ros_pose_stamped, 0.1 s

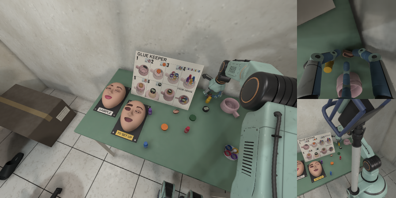R 663 1 39, 15 0 -99, 58 -81 9, 36, tips 0 -26 147, 22 13 147, -23 13 147. Base. Camera 41 233 707, 55 18 -82, 31 -95 0
pose: {position: {x: 0.6632, y: 0.0008, z: 0.0386}, orientation: {x: 0.950, y: 0.305, z: 0.072, w: 0.023}}
gripper: {position: 0.0357}
thumb: {thumb_x: 0.0000, thumb_y: -0.0256, thumb_z: 0.1471}
index: {index_x: 0.0225, index_y: 0.0128, index_z: 0.1468}
middle: {middle_x: -0.0226, middle_y: 0.0131, middle_z: 0.1471}
base: {forward: 0.0000, left: 0.0000, turn_left: 0.000}

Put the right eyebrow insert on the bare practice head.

pose: {position: {x: 0.6642, y: 0.0011, z: 0.0226}, orientation: {x: 0.949, y: 0.305, z: 0.071, w: 0.023}}
gripper: {position: 0.0125}
thumb: {thumb_x: 0.0000, thumb_y: -0.0137, thumb_z: 0.1471}
index: {index_x: 0.0115, index_y: 0.0068, index_z: 0.1468}
middle: {middle_x: -0.0116, middle_y: 0.0071, middle_z: 0.1471}
base: {forward: 0.0002, left: 0.0001, turn_left: 0.000}
